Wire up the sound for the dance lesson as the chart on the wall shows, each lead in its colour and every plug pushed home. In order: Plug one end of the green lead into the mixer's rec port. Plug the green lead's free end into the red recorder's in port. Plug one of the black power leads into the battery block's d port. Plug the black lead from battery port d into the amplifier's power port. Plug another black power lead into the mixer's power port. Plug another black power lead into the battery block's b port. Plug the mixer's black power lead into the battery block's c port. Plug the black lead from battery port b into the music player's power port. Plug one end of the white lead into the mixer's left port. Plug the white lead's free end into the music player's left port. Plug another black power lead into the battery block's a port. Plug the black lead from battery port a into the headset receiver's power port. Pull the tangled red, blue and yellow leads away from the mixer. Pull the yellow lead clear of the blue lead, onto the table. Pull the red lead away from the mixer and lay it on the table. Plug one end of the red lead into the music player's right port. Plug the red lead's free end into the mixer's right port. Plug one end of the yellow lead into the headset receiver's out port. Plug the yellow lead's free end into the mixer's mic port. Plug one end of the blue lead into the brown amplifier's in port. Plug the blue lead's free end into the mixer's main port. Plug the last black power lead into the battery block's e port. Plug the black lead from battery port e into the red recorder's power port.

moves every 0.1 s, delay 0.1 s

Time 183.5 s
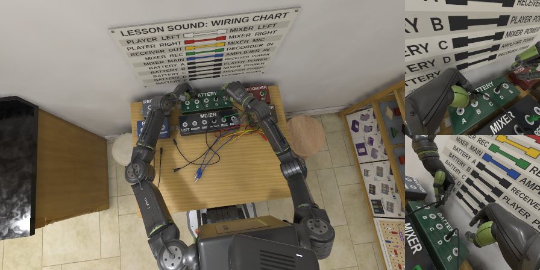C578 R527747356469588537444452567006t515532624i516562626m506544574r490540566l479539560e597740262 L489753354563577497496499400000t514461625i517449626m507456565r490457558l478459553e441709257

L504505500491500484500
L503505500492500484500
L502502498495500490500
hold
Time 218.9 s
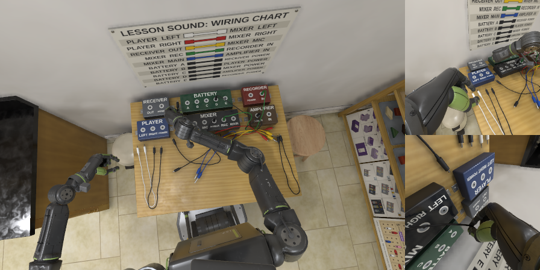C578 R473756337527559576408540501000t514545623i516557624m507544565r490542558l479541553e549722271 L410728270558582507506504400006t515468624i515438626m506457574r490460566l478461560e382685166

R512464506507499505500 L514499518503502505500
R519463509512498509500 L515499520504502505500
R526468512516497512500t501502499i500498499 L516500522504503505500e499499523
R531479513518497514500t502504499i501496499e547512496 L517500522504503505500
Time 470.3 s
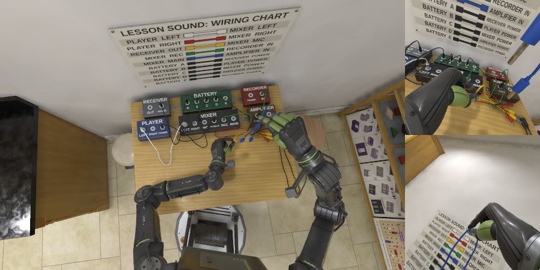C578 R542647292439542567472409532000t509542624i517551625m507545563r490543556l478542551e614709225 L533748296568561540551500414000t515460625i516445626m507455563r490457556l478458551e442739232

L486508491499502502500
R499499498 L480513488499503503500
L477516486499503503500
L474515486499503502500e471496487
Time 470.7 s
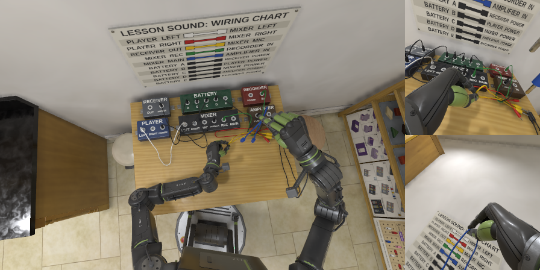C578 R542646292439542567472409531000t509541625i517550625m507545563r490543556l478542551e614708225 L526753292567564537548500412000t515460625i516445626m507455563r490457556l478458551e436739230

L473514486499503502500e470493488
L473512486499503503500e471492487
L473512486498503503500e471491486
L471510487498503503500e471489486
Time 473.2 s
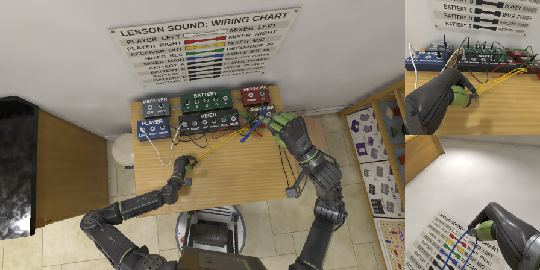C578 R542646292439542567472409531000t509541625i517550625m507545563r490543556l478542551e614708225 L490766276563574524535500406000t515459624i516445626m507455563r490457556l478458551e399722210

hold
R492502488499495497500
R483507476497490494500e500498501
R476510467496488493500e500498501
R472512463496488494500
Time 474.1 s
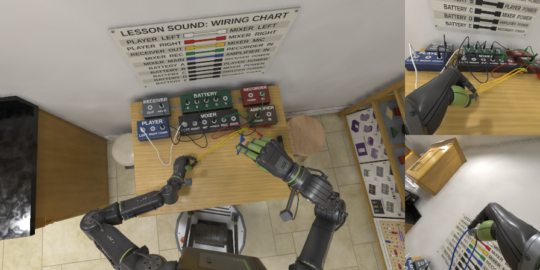C578 R526655271432556547452417529000t509541625i517550625m507545563r490543556l478542551e614707226 L489766276563574524535500406000t515459624i516445626m507455563r490457556l478458551e399722210

R476529467495489494500
R481534471495489494500
R488540477496488493500
R497543484497489493500 L500499499
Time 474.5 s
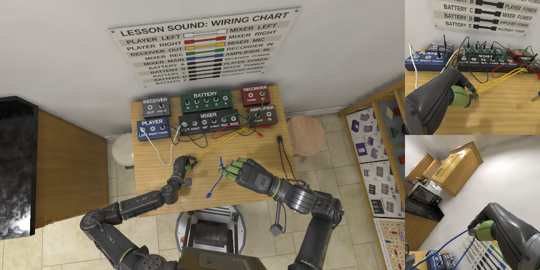C578 R515668256431566531439425525000t509541625i517550625m507545563r490543556l478542551e612711225 L489766276563574524535500406000t515459624i516445626m507455563r490457556l478458551e399722210

R513541493497493494500
R529536501498496494500
R541527507498498494500
R546519512498499494500
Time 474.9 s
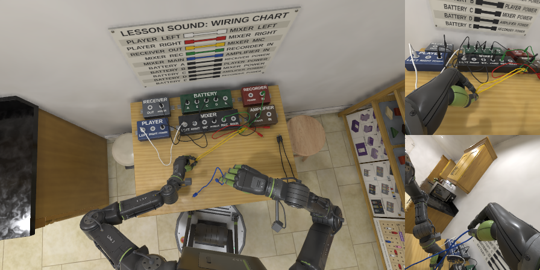C578 R520686253435573520430432521000t509541625i517550625m507545563r490543556l478542551e618719216 L489766276563574524535500406000t515459624i516445626m507455563r490457556l478458551e399722210

R546517514499499494500
R545518514499498493500
R544520514498498493500
R543522513498499493500
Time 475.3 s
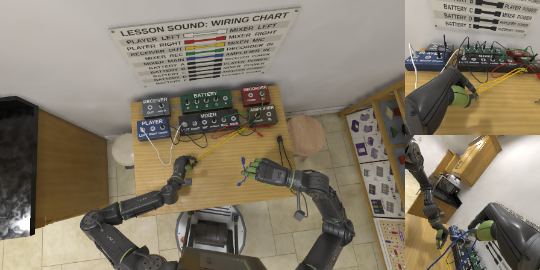C578 R540695258441579517424439521000t509541625i517550625m507545563r490543556l478542551e626719206 L490766276563574524535500406000t515459624i516445626m507455563r490457556l478458551e399722210

R543524513499499493500
R542526513499498494500t507519494
R539528512498498494500
R538531512498499493500
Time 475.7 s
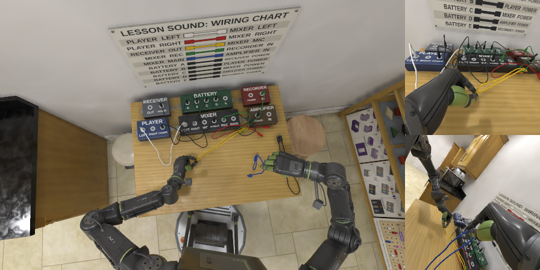C578 R559706264448584514418446520000t509540625i517550625m507545563r490543556l478542551e630720200 L490766276563574524535500406000t515459624i516445626m507455563r490457556l478458551e399722210

R536533511499499493500
R533536510499498493500
R530539509499498493500
R528540509499499493500
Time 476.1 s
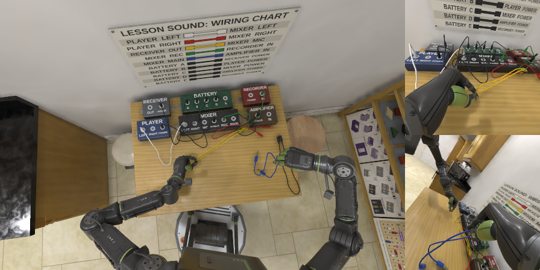C578 R576721269456589511413455519000t509541625i517550625m507545563r490543556l478542551e631720197 L490766276563574524535500406000t515459624i516445626m507455563r490457556l478458551e399722210

R525542508499499493500
R521545506498498493500
R517546505498498493500
R515547504499499493500
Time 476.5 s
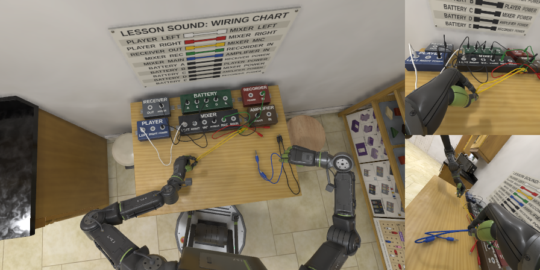C578 R588740273464593508409463518000t509540625i517550625m507545563r490543556l478542551e630722197 L490766276563574524535500406000t515459624i516445626m507455563r490457556l478458551e399722210

R512548503499499493500
R509549502499498493500
R507550502499498493500
R505548501499499494500
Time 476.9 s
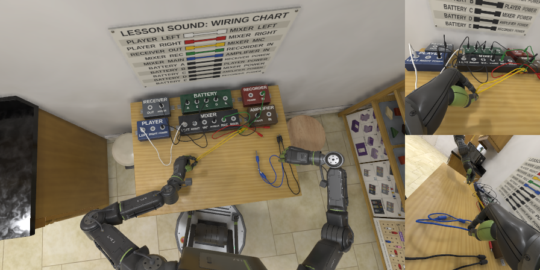C578 R594761275473596505405472516000t509540625i517550625m507545563r490543556l478542551e626726199 L490766276563574524535500406000t515459624i516445626m507455563r490457556l478458551e399722210

R503537501499499494500
R502523500499499493500
R501510500
hold
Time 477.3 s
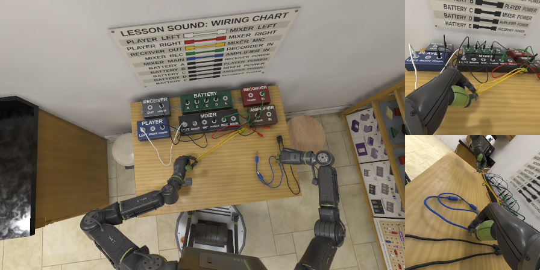C578 R596778276482598502403481515000t509540625i517550625m507545563r490543556l478542551e622729202 L490766276563574524535500406000t515459624i516445626m507455563r490457556l478458551e399722210

hold
hold
hold
hold
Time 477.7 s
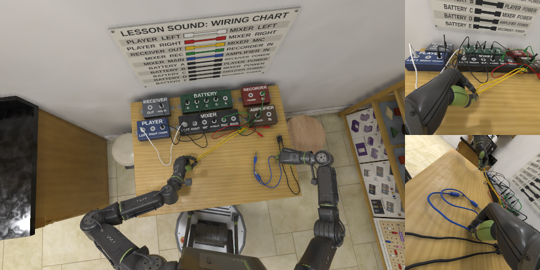C578 R596779276483598503403483515000t509541625i517550625m507545563r490543556l478542551e622729202 L489766276563574524535500406000t515459624i516445626m507455563r490457556l478458551e399722210

hold
hold
hold
hold
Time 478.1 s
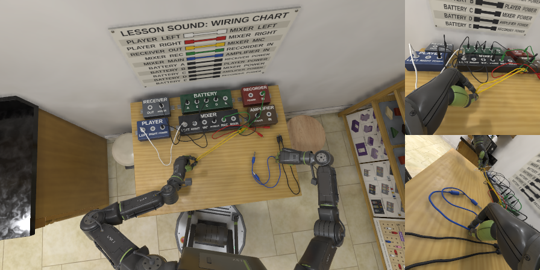C578 R596779276483598503403483515000t509541625i517550625m507545563r490543556l478542551e622729202 L489766276563574524535500406000t515459624i516445626m507455563r490457556l478458551e399722210

hold
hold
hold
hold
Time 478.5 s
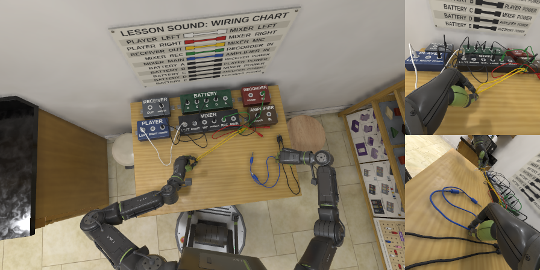C578 R596779276483598503403483515000t509541625i517550625m507545563r490543556l478542551e622729202 L490766276563574524535500406000t515459624i516445626m507455563r490457556l478458551e399722210

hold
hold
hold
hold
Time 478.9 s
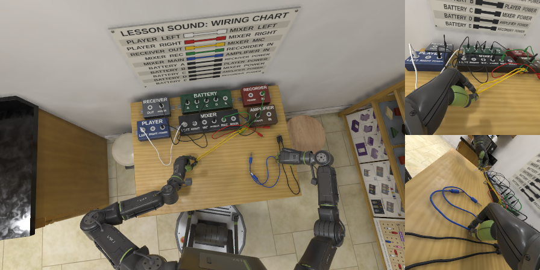C578 R596779276483598503403483515000t509541625i517550625m507545563r490543556l478542551e622729202 L490766276563574524535500406000t515459624i516445626m507455563r490457556l478458551e399722210

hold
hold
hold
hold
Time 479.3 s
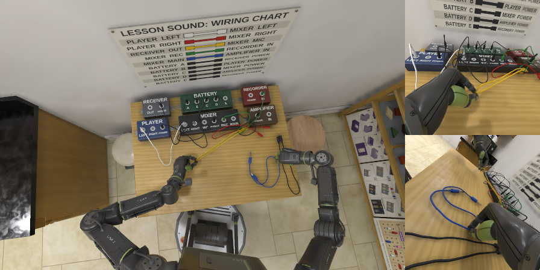C578 R596779276483598503403483515000t509541625i517550625m507545563r490543556l478542551e622729202 L490766276563574524535500406000t515459624i516445626m507455563r490457556l478458551e399722210

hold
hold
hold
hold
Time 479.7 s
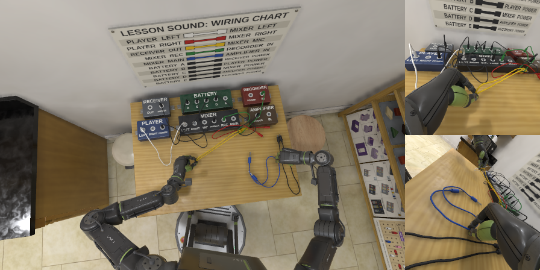C578 R596779276483598503403483515000t509541625i517550625m507545563r490543556l478542551e622729202 L490766276563574524535500406000t515459624i516445626m507455563r490457556l478458551e399722210

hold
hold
Rt507518494 L503486502500500498500
R500499499t507509497i501494497m500499503r500498502l500499501 L508471505501500497500
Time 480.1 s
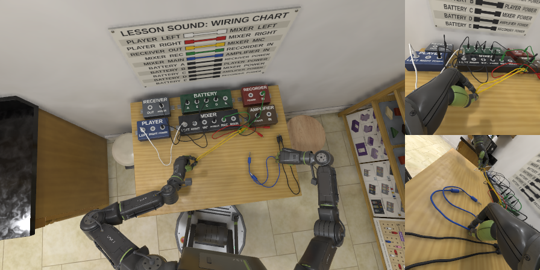C578 R596779276483598503403483515000t509541625i517550625m507545563r490543556l478542551e622729202 L490766276563574524535500406000t515459624i516445626m507455563r490457556l478458551e399722210

Rt506495499i499508500m500498507r500499504l500499503 L512461508501500496500
Rt506488499i497518501m500500508r500498509l500499505 L515456510501500496500e507493519
Rt507487500i498519500m500500506l501499504 L518453512502500496500e510493524
R500497499t504487500m500500502l500499502e503497501 L520455514502500496500
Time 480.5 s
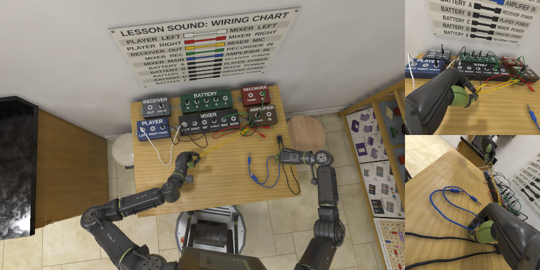C578 R596779276483599502403483515000t513537624i516556625m507543569r490541561l478540554e622729202 L494751279567570525535500406000t515459624i516445626m507455563r490457556l478458551e400719215

R500493498t502490500i500503500m500500502r500500502l500500502 L523457515501500496500
R500486499t501493500i500499500m500500502l500500502 L525459517502500496500
R499476499t499500500 L527461518502500496500
R499468500t499506500i500496499l501499502 L527462519502500497500
